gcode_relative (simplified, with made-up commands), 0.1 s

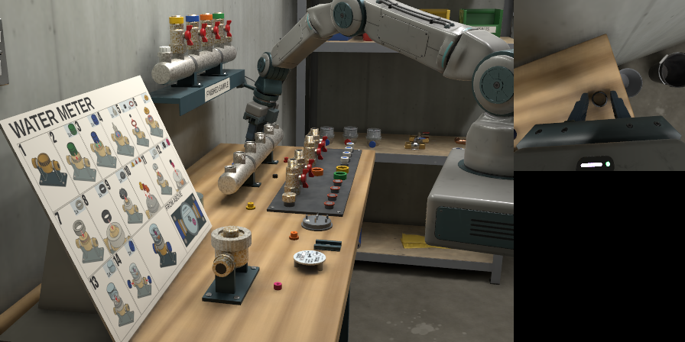R 718 -340 13, 29 -2 -96, -9 -100 0, 41. Camera 54 1193 401, 38 -89 -27, -92 -39 -1

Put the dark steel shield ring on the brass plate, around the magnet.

G91 G1 X-0.1 Y-0.1 Z-0.6 A0.0 B0.0 C0.0 S26.5
